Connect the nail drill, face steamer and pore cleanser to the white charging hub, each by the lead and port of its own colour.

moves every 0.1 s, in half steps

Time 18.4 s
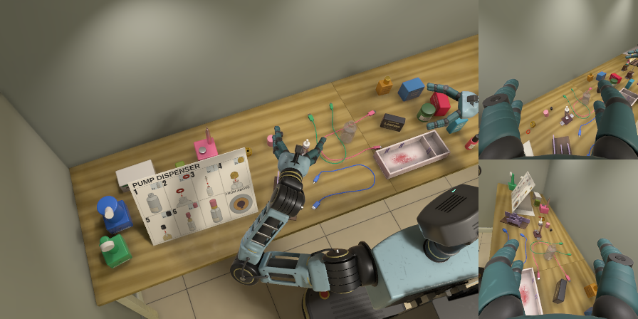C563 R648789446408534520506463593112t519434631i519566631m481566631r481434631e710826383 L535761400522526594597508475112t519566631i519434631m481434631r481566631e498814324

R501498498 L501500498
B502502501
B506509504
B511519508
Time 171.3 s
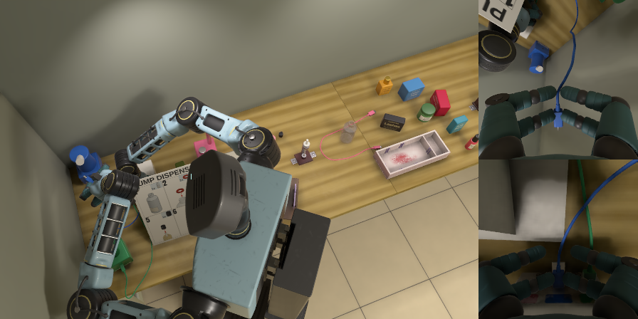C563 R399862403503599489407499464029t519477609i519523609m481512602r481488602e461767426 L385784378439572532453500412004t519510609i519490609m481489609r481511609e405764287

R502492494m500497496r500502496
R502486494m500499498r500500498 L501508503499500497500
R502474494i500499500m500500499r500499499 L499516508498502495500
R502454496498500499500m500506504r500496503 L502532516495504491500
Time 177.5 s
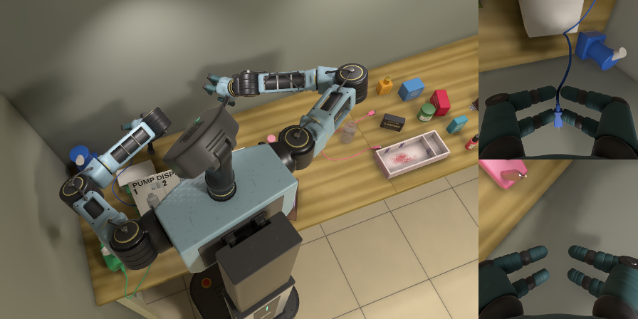C563 R470802474445572543427434516024t519480609i519520609m481520609r481480609e574747437 L400814438447580528417458464004t519510609i519490609m481489609r481511609e383769363

L389580418465486516500
L392582417465486511500
L394582416466484508500
L397584415466482503500e480508461
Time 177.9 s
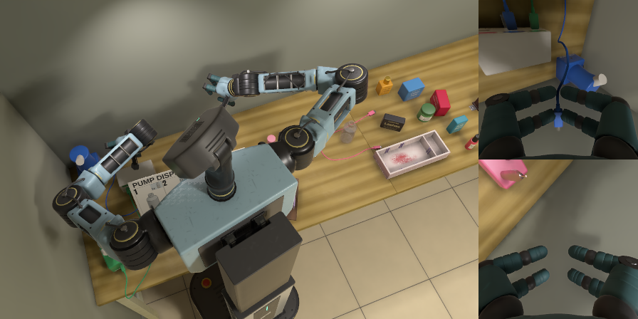C563 R470802474445572543427434516024t519480609i519520609m481520609r481480609e574747437 L382828425441580508423446467004t519510609i519490609m481489609r481511609e379771355

L398586413468480499500
L398586413467480497500
L400586414468480498500
L403586416468482498500
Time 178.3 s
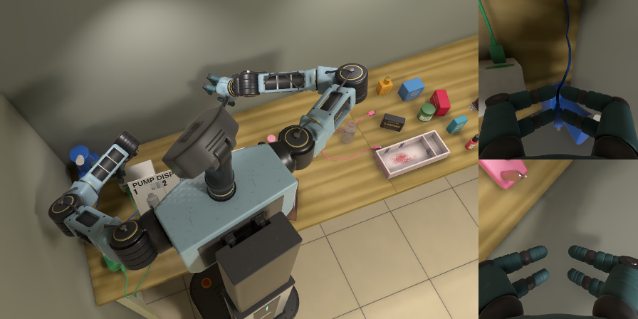C563 R470802474445572543427434516024t519480609i519520609m481520609r481480609e574746437 L366842412442580487425441469004t519510609i519490609m481489609r481511609e376773350

L410584421473482497500
L430584440479486498500
L451584457486490498500
L473574478
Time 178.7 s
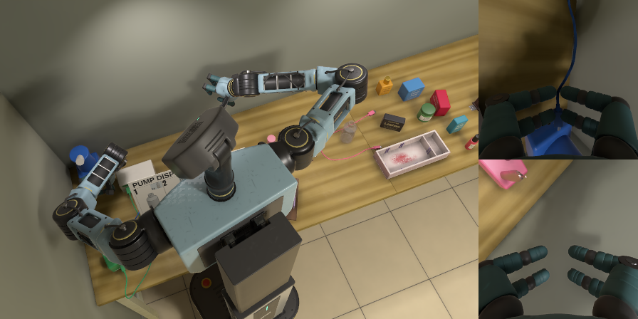C563 R470802474445572543427434516024t519480609i519520609m481520609r481480609e574746437 L355855402445579473427439470004t519510609i519490609m481489609r481511609e378776349

L488558488
L495536496
hold
L501506498
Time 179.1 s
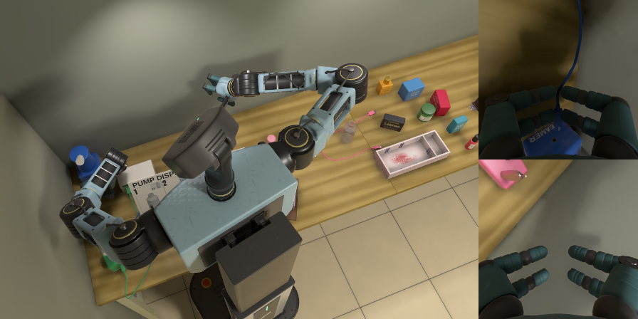C563 R470802474445572543427434516024t519480609i519520609m481520609r481480609e574746437 L354861401445579472427438470004t519510609i519490609m481489609r481511609e381780350

hold
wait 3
L498498504498502499500
L498498510496502498500
L497498518493502497500
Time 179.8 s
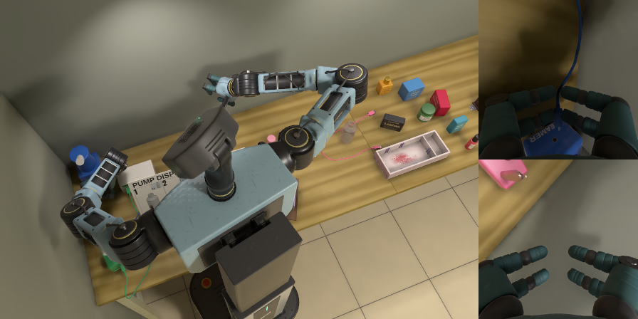C563 R470802474445572543427434516024t519480609i519520609m481520609r481480609e574746437 L354861402445579472427438471004t519510609i519490609m481489609r481511609e382780351

L496498524491502496500
L498498525491502496500
L498498521493502497500
hold
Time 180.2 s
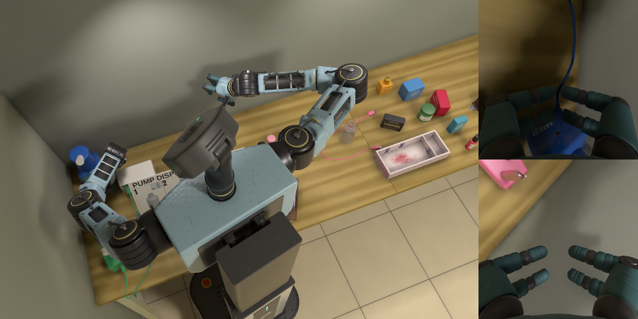C563 R470802474445572543427434516024t519480609i519520609m481520609r481480609e574746437 L353861406446578469425439475004t519510609i519490609m481489609r481511609e386780357

L500498504498502499500
L500498500
hold
hold
L498500499
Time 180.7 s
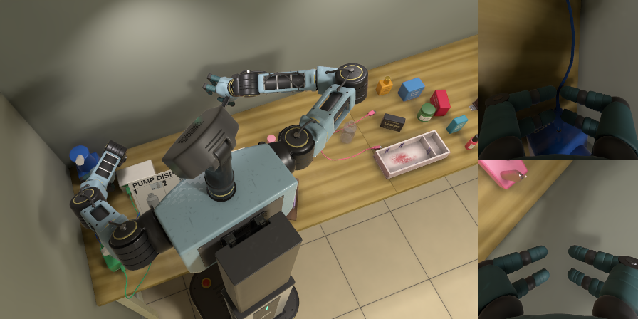C563 R470802474445572543427434516024t519480609i519520609m481520609r481480609e574746437 L353861407446578468425439476004t519510609i519490609m481489609r481511609e387780358

L497502501
L497502501
hold
hold
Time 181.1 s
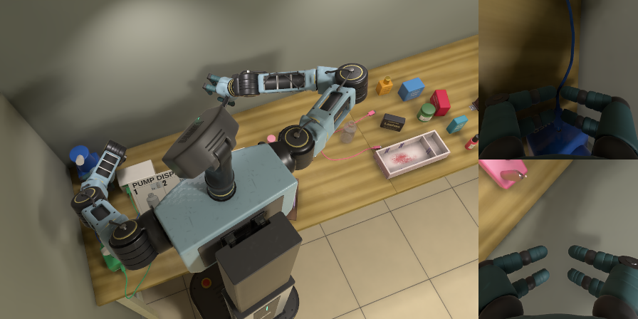C563 R470802474445572543427434516024t519480609i519520609m481520609r481480609e574746437 L353862407446578468425439476004t519510609i519490609m481489609r481511609e387780359

hold
L498500499
L497500501
L497500501
L497500503
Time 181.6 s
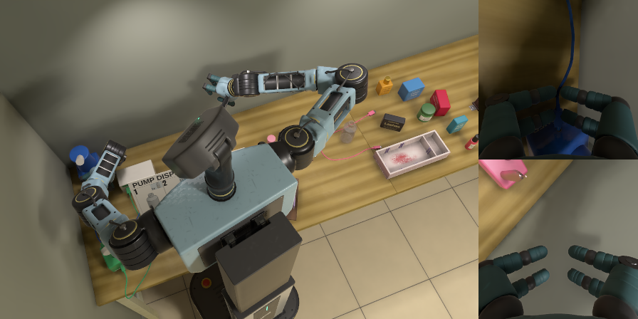C563 R470802474445572543427434516024t519480609i519520609m481520609r481480609e574746437 L353862408446578468425439476004t519510609i519490609m481489609r481511609e388780359

L497500503
L495498507
L496498509
L495498511
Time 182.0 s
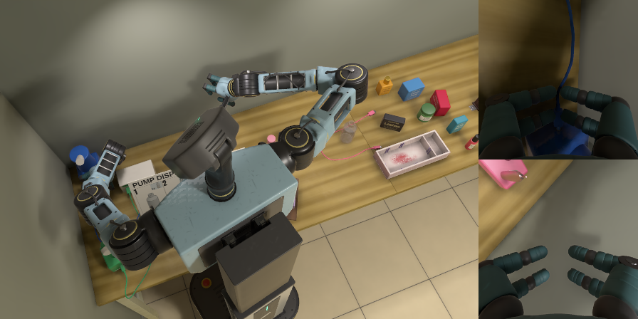C563 R470802474445572543427434516024t519480609i519520609m481520609r481480609e574746437 L352862408446578468425439476004t519510609i519490609m481489609r481511609e389780360

L495498513
L494498515
L493498517
L493498517m500522477
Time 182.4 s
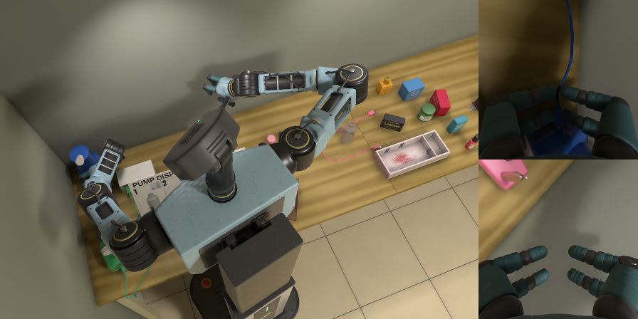C563 R470802474445571543427434516024t519480609i519520609m481520609r481480609e574746437 L352862409446578468425439476004t519510609i519490609m481489609r481511609e391780362

L492498518
L493500521
L492500518
L493498521
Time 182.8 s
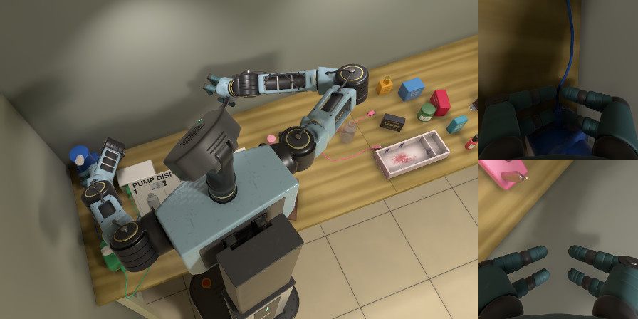C563 R470801474445571543427434516024t519480609i519520609m481520609r481480609e574746437 L351862411446578468425439476004t519510609i519490609m481489609r481511609e394780364

hold
hold
hold
hold
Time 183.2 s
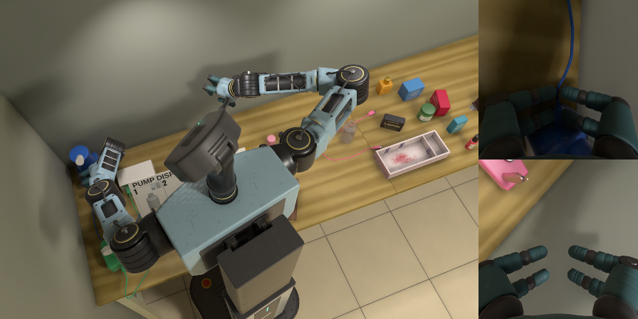C563 R470801473445571543427434516024t519480609i519520609m481520609r481480609e574746437 L351862411446578469425438476004t519510609i519490609m481489609r481511609e395780366

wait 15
Lr500478477
Lr500478477
Lr500478477
Lr500478477
Lr500478476
L500498506m500522476
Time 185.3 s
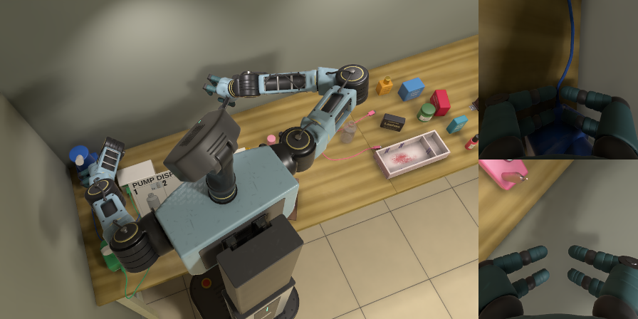C563 R470801474445571543427434516024t519480609i519520609m481520609r481480609e574746437 L350862412446578469425439476004t519510609i519490609m481489609r481511609e395780366

L503498499
L505498493
L507498490
L507498490
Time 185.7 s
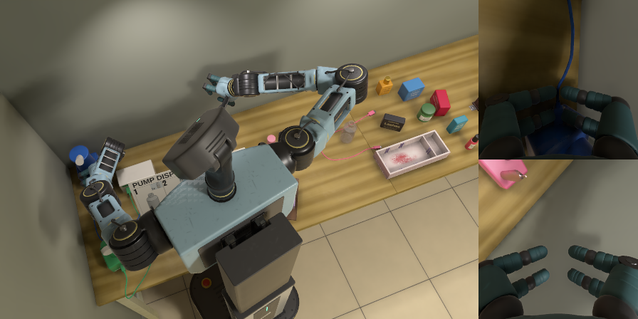C563 R470802474445572543427434516024t519480609i519520609m481520609r481480609e574746437 L351862411446578469425439476004t519510609i519490609m481489609r481511609e392780363

hold
hold
hold
hold
hold
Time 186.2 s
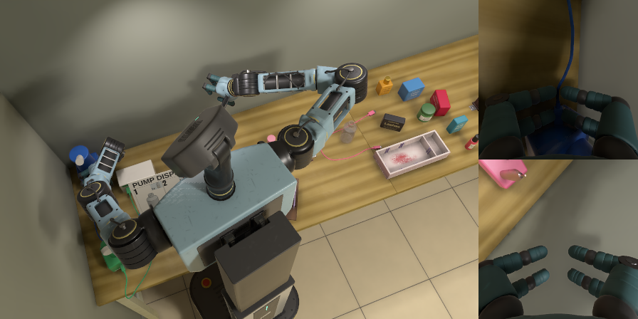C563 R470802475445572543427434516024t519480609i519520609m481520609r481480609e574746437 L351862411446578468425439476004t519510609i519490609m481489609r481511609e391780363

Lt500506500i500494500m500517479r500483479
L506498492t500511500i500489500m500512481r500488481
Lm500510482r500489482
Lm500509484r500490484
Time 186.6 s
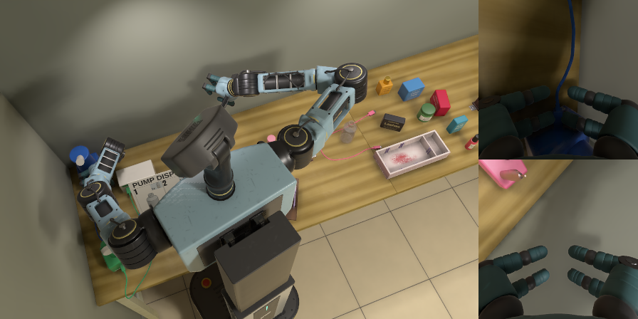C563 R470802475445572543427434516024t519480609i519520609m481520609r481480609e574746437 L351863411447578468425439476022t519520609i519481610m481488605r481511605e391780362

Lm500508487r500492487
Lm500507490r500494490
R502498496 L503490497m500507493r500495493
R498492499503504497500 L508482497m500506495r500497495
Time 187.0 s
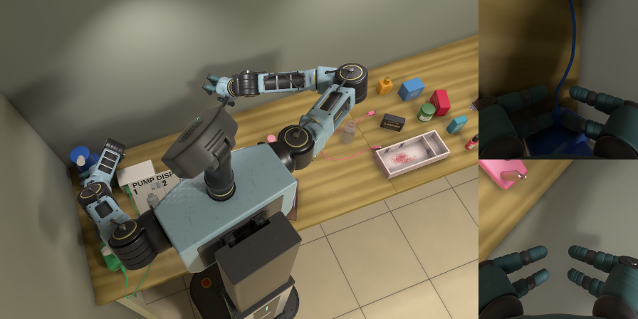C563 R470802474445572543427434516024t519480609i519520609m481520609r481480609e574746437 L351862410446578468425439476025t519521609i519479610m481487603r481511602e391780362

R495484502506510492500 L514472493t500501500i500499500m500504496r500499497
R492478503509514489500 L522458490m500502498r500500499
R490476502511516489500 L529442484m500501499r500502500
R494482500 L536422482m500494504r500508505
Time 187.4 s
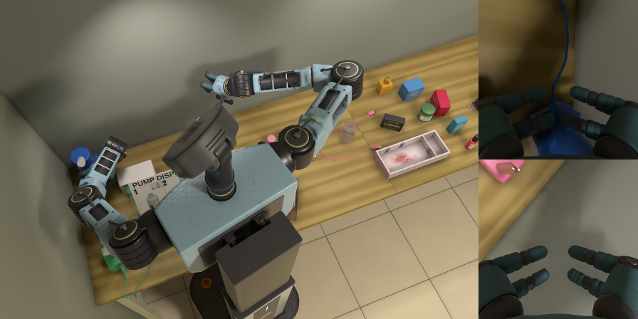C563 R469799475452572550424437518024t519480609i519520609m481520609r481480609e571746439 L355856409446578469425439476027t519522609i519478610m481488602r481512603e386778358

R496488500 L543402486t500498500i500501500m500493506r500507506
R498494499 L557392504503506497500m500493506r500506506
L572390526508512497500
L582402552515522495500m500497502r500502502
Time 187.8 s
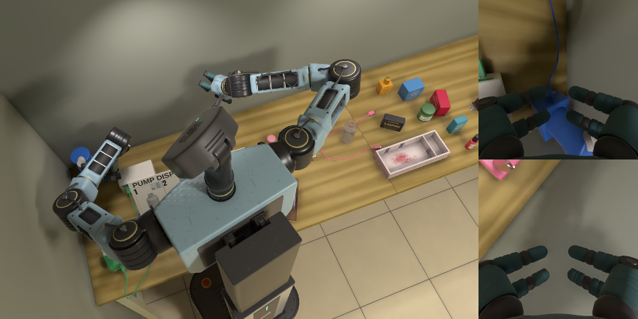C563 R469798476453572551424438519024t519480609i519520609m481520609r481480609e570746440 L364840411446580473423440478024t519520609i519479610m481481608r481519609e379773354

L589418572518528493500
L593430587521534491500
L595434594524536490500
L596434593526538489500
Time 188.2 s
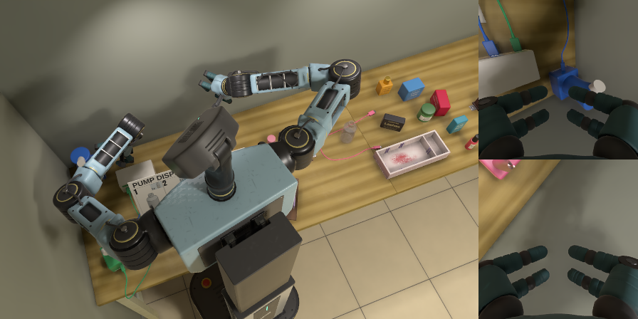C563 R469798476453572551424438519024t519480609i519520609m481520609r481480609e570746440 L378828425446584493417446485024t519520609i519479610m481480609r481520609e380769358

L594432590528538490500
L595428584529538488500
L597422578531540487500
L597416567532542485500
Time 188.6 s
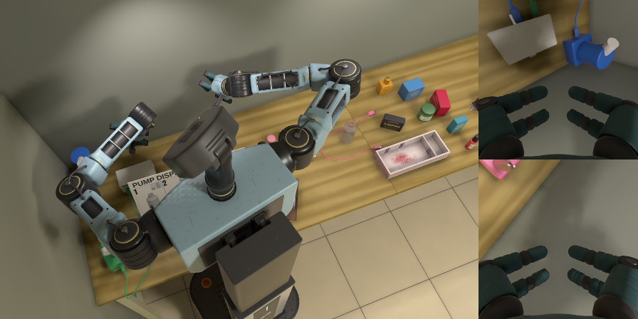C563 R469798476453572551424438519024t519480609i519520609m481520609r481480609e570746440 L393817439452586517412452495024t519520609i519479610m481480609r481520609e382766362

L598408557535542484500
L596400541537542483500e484472496
L592394528539542480500
L582400517536538481500
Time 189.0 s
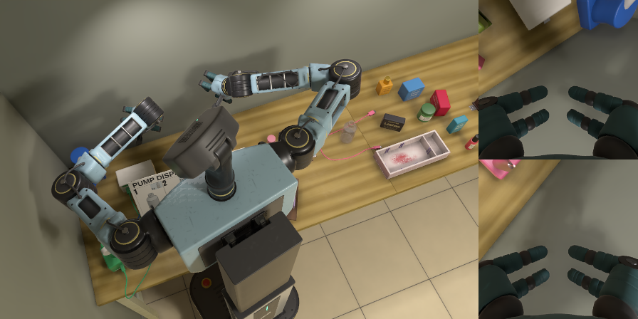C563 R469798476453572551424438519024t519480609i519520609m481520609r481480609e570746440 L409802447467584543409460507024t519520609i519479610m481480609r481520609e381762363

L571410511531534483500
L554432506525526487500
L536452502517518490500
L520474500
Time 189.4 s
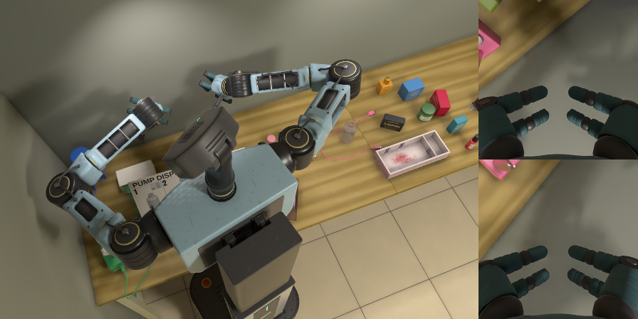C563 R469798476453572551424438519024t519480609i519520609m481520609r481480609e570746440 L417791449480579558407465515024t519520609i519479610m481480609r481520609e378760361

hold
L503494497503502499500
hold
hold
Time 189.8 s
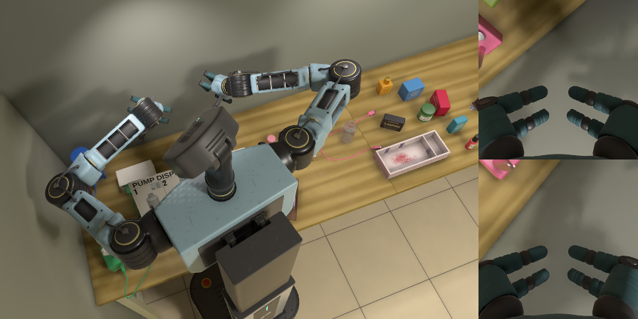C563 R469798476453572551424438519024t519480609i519520609m481520609r481480609e570746440 L418790449481578559407466516024t519520609i519479610m481480609r481520609e378760360

hold
hold
B498497501
B495491502
B492484503
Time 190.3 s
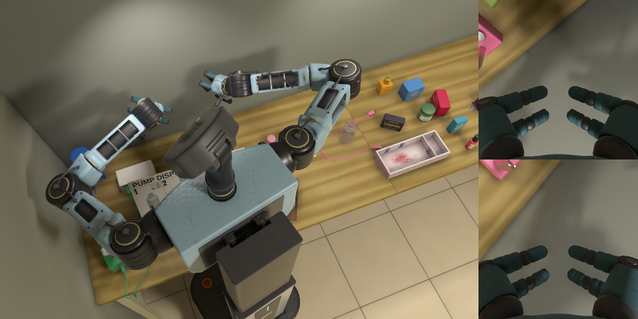C563 R469798476453572551424438519024t519480609i519520609m481520609r481480609e571746441 L419790449481579559407466515024t519520609i519479610m481480609r481520609e380760360

R508498497500500500500 B489477503
B485470504
B482464505
R504500500 B479459507
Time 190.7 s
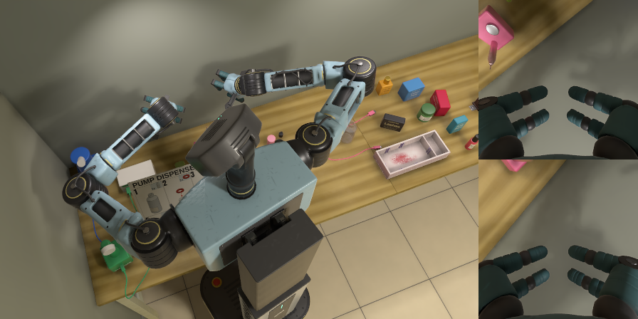C563 R481798477453572551424438518024t519480609i519520609m481520609r481480609e583746443 L431790449480578559407466514024t519520609i519479610m481480609r481520609e392760360

B477454508
B474449509
B472445509
B471442509
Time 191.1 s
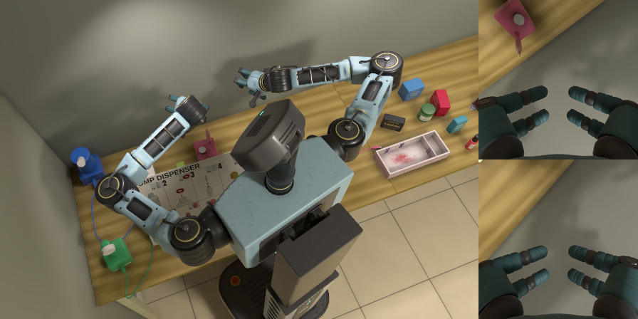C563 R501798479452572549423438516024t519480609i519520609m481520609r481480609e603746448 L451790450479578558407466512024t519520609i519479610m481480609r481520609e415760360

B470439510
B468436510
B467434511
B466433511
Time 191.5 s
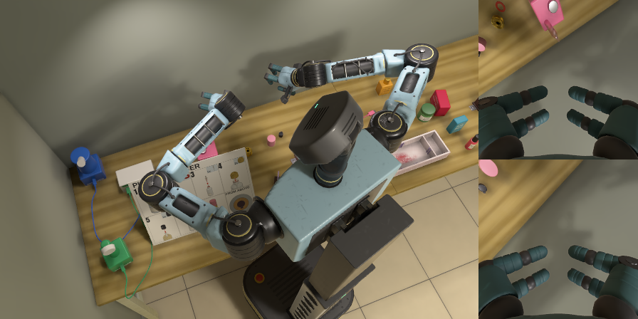C563 R526798483450572548423438514024t519480609i519520609m481520609r481480609e630746454 L478790452477578558406466509024t519520609i519479610m481480609r481520609e444760361

B466433511
B467434510
B468435510
B468437510
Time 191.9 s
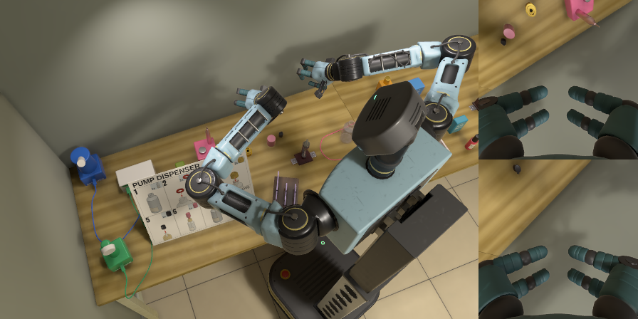C563 R553798487449572546423438511024t519480609i519520609m481520609r481480609e657746462 L506790455475578557406466506024t519520609i519479610m481480609r481520609e474760363

B469439510
B471442510
B473446509
B475451508
